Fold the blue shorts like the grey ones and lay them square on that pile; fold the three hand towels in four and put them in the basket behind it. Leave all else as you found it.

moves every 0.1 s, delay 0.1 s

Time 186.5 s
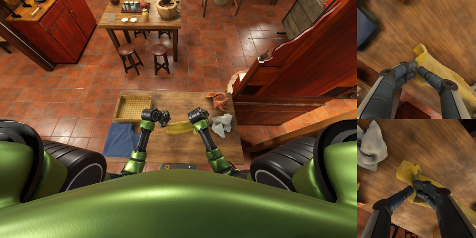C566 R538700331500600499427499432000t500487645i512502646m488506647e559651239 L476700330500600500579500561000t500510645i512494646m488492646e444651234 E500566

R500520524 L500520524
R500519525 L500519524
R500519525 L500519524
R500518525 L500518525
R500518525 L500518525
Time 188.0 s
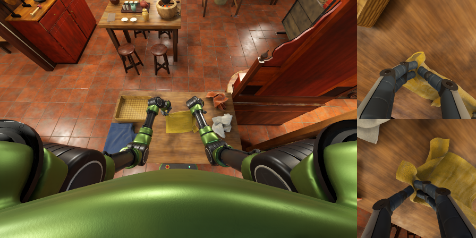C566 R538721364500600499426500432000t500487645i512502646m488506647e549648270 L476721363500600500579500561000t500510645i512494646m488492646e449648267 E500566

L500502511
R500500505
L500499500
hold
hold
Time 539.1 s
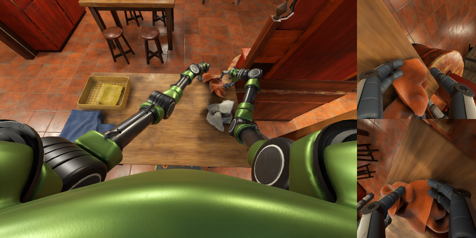C566 R586674405472590533558544431045t500468645i512531646m488531646e577634295 L550672421537584541556445562055t500537645i512464647m488464646e482609314 E500566

L484500496
L480500496m500495501
L479500496
L480500496
L480500496
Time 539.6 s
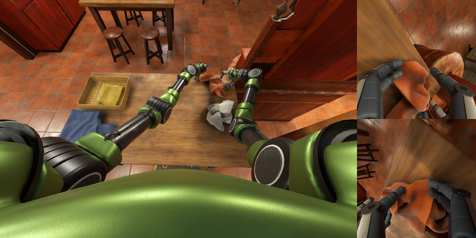C566 R586674406472590533558544431045t500468645i512531646m488531646e577634295 L544672420537584541556445562056t500537645i512464646m488464646e477617310 E500566

L480501497
L479501497
L480501497i500497501
Ri500503501m500504501 L483500497m500495501
hold
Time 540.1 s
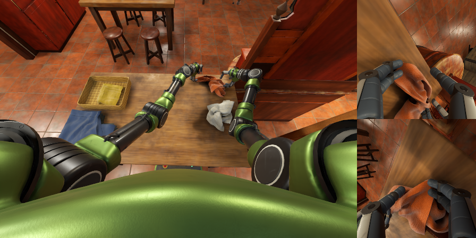C566 R586674406472590533558544431045t500468645i512531646m488531646e577634295 L537672420537584541556445562056t500537645i512464647m488464646e473621307 E500566

hold
hold
Li500497500
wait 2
R499502499498501499500
R499502500496503497500 Lm500494500
R498503501494504495500
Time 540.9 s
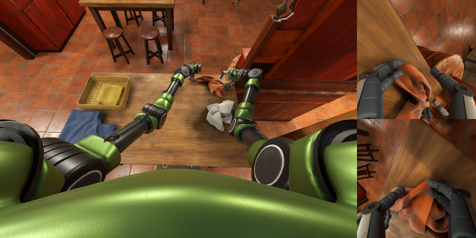C566 R586674406472590533558543431045t500468645i512531647m488531647e577634295 L535672419537584541556445562056t500537645i512464647m488464647e472623307 E500566

R498503502492506493500
R498503502491506493500 Li500498500
R498504502490506492500
R498504502490506493500
R499504502489507493500
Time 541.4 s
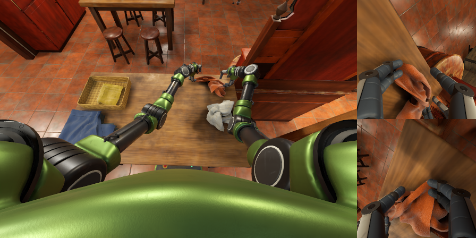C566 R586674406482595525556531423045t500468645i512530647m488531647e575632298 L535672419537584541556445562056t500537645i512464647m488464646e472623307 E500566

R499504502489507493500
R499505502489507493500
R499505501489506493500
R500505501490506493500i500504500
R500504500491505494500
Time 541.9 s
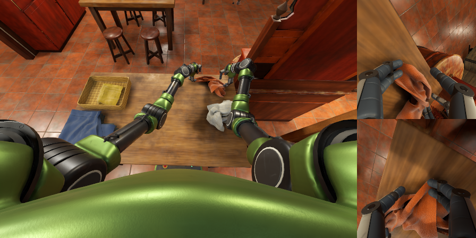C566 R586676407493599511551513415046t500468645i512530647m488532647e574628304 L535672419537584541556445562056t500537645i512464647m488464646e472623306 E500566

R500504500493504496500
hold
R500502499498501499500 Lm500494501
Ri500503501m500502501
hold
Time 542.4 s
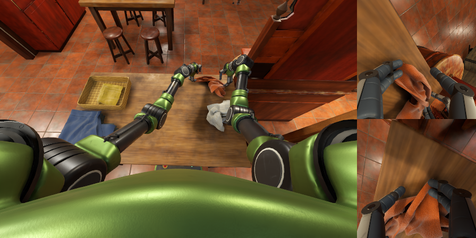C566 R586676408499600502547502412046t500468645i512531646m488532647e573625308 L535672419537584541556445562056t500537645i512464647m488464646e472623306 E500566

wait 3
Li500499500
hold
Ri500502500
Rm500501500
Ri500502501
Rm500501500
R500502498t500505500i500496500m500495500
R500501497i500495500 L500501498
R501501496i500495500m500495500 L501501498
R501501495t500505500i500495500m500495500 L502501498
R501501495t500504500i500495500m500495500 L503501498
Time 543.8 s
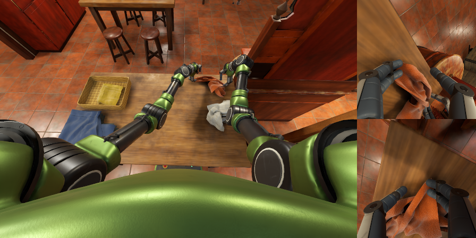C566 R586676407499600501547501412038t500473645i512527646m488528647e573625307 L535672419537584541556445562056t500537645i512464646m488464647e472623306 E500566

R501501495t500504500i500495500m500495500 L503501498
R501501496t500504500i500496500m500495500 L503501498
R501501496t500504500i500496500m500495500 L503500498m500495500
R501501496t500504500i500496500m500496500 L503500497
R501501496t500504500i500496500m500496500 L503500497
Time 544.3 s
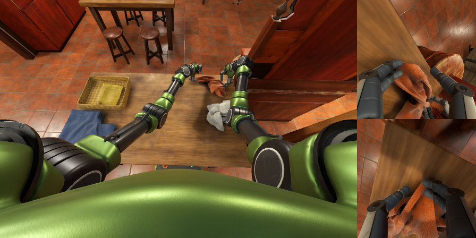C566 R587677406499600501547501412025t500478645i512520646m488522646e573626306 L537672419536584541556445562056t500537645i512464646m488464647e472622307 E500566

R501501496t500504500i500496500m500496500 L503500498
R501501495t500504500i500496500m500496500 L503500498
R501501495t500504500i500496500m500496500 Li500499501
R501501495t500504501i500496501m500496501 Lm500496501
R501501496t500504500i500497501m500497501 Li500500501
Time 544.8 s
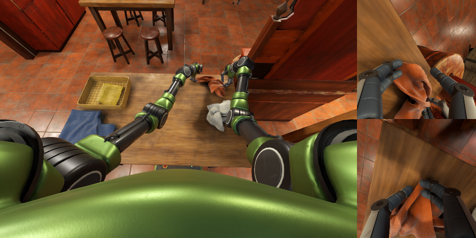C566 R588677405499600501547502412014t500484645i512514646m488516646e573627305 L538672419536584541556445562057t500537645i512463647m488463646e473622307 E500566

R501501496t500505500i500497501m500497501 Lm500497501
R501501496t500506499i500496500m500496500
R501502495t500505500i500495500m500496500
R501502496t500505500m500496500 Li500499500m500497501
Rt500505500i500496500m500496500 Li500499499
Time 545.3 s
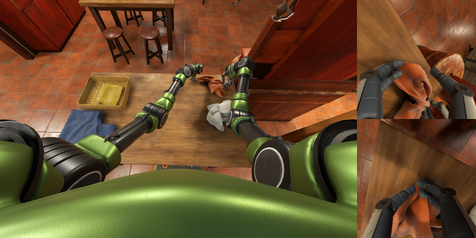C566 R588677403499600501547502412002t500490645i512509646m488510646e573628304 L538672419536584541556445562056t500537645i512464647m488463647e473622307 E500566

R500501498t500504499i500496500m500496500
Rt500501499i500495500m500496500 Lm500497501
Ri500495500m500495500 L500499499
Ri500495500m500495500 Lm500497501
Ri500498500m500499500
Rt500517492i500490494m500490495
Rt500529483i500481488m500480489 L500500499i500500501
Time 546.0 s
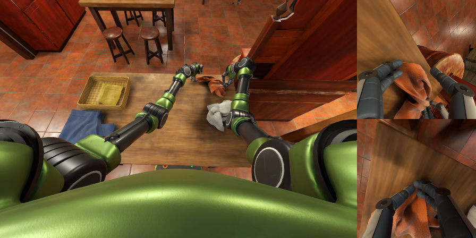C566 R589676403499600501547502412000t500489647i512503647m488507647e573629304 L538672419536584541556445562056t500537645i512464646m488464647e473622307 E500566

Rt500535477i500475484m500474485 Lm500498500
Ri500479487
Rt500530480
R498501499t500529480 L498500498
R493501499 L494500497i500500499
R487501500500499500500 L487500496
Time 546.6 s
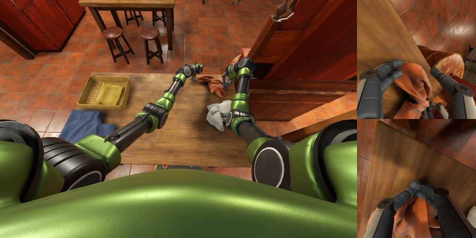C566 R589677403499600501547502412000t500495644i512497643m488506646e573629304 L538672419537584541556445562056t500537645i512464647m488464647e473622307 E500566

R478501499500498500500 L479499496
R471501499500497500500 L472499495m500496500
R468501498500497500500 L468500494i500499500
R467501499500497500500 L467500493
R467501499500497500500 L467500494
